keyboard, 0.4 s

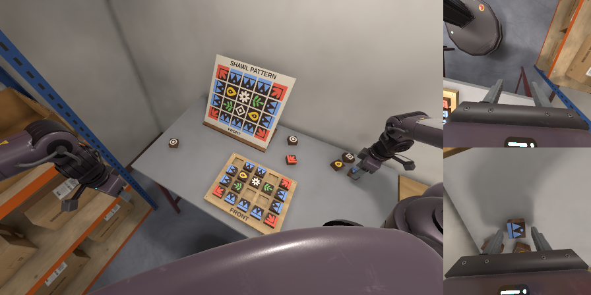R 576 676 366, 0 100 -1, -65 0 -76, 60. L -342 574 222, 0 100 0, -94 0 34, 60. Base. Camera 1517, 0 81 58, 100 0 0

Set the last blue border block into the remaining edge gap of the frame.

R> f14 x31
